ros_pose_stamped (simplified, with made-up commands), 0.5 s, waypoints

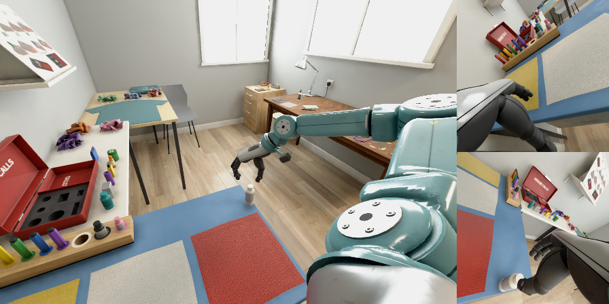R 395 -502 986, 0 0 -100, 91 41 0, 52, tips 15 13 124, 21 81 125, 4 81 126. L 332 106 886, -3 0 -100, -100 0 3, 96, tips 15 12 123, 21 -106 124, 4 -106 125. Base. Head -50 32. Camera 118 -69 1408, 55 -65 -53, -77 -64 0
right_pose: {position: {x: 0.3945, y: -0.5019, z: 0.9865}, orientation: {x: 0.542, y: 0.840, z: -0.002, w: 0.001}}
right_gripper: {position: 0.0521}
right_thumb: {thumb_x: 0.0145, thumb_y: 0.0135, thumb_z: 0.1242}
right_index: {index_x: 0.0209, index_y: 0.0805, index_z: 0.1255}
right_middle: {middle_x: 0.0040, middle_y: 0.0807, middle_z: 0.1256}
left_pose: {position: {x: 0.3323, y: 0.1056, z: 0.8861}, orientation: {x: 0.707, y: -0.707, z: -0.010, w: 0.009}}
left_gripper: {position: 0.0960}
left_thumb: {thumb_x: 0.0152, thumb_y: 0.0120, thumb_z: 0.1231}
left_index: {index_x: 0.0212, index_y: -0.1057, index_z: 0.1242}
left_middle: {middle_x: 0.0041, middle_y: -0.1062, middle_z: 0.1253}
base: {forward: 0.0000, left: 0.0000, turn_left: 0.000}
head: {pan: -0.872, tilt: 0.558}

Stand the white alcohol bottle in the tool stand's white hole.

right_pose: {position: {x: 0.3864, y: -0.5173, z: 0.9626}, orientation: {x: 0.543, y: 0.840, z: -0.004, w: 0.002}}
right_gripper: {position: 0.0526}
right_thumb: {thumb_x: 0.0147, thumb_y: 0.0137, thumb_z: 0.1242}
right_index: {index_x: 0.0209, index_y: 0.0808, index_z: 0.1255}
right_middle: {middle_x: 0.0046, middle_y: 0.0807, middle_z: 0.1256}
left_pose: {position: {x: 0.3322, y: 0.1057, z: 0.8862}, orientation: {x: 0.707, y: -0.707, z: -0.010, w: 0.009}}
head: {pan: -0.869, tilt: 0.560}
